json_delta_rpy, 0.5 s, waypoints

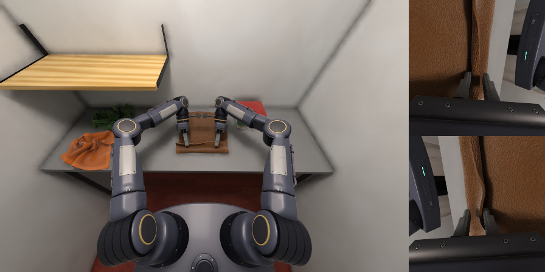R 491 -69 832, -66 14 -74, 75 -1 -66, 24. L 493 98 832, -66 -14 -74, -75 1 66, 22. Base. Head 0 52. Camera 50 0 1468, 61 0 -79, 0 -100 0

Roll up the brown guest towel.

{"right": {"position": {"x": 14.0, "y": 0.0, "z": 10.0}, "rotation": {"roll": 0.0, "pitch": -6.1, "yaw": 0.1}}, "left": {"position": {"x": 16.0, "y": 0.0, "z": 10.0}, "rotation": {"roll": 0.0, "pitch": -6.2, "yaw": 0.1}, "grip": 0.22}, "base": {"forward": 0.2, "left": -0.6, "turn_left": 0.0}, "head": {"pan": 0.2, "tilt": -0.1}}
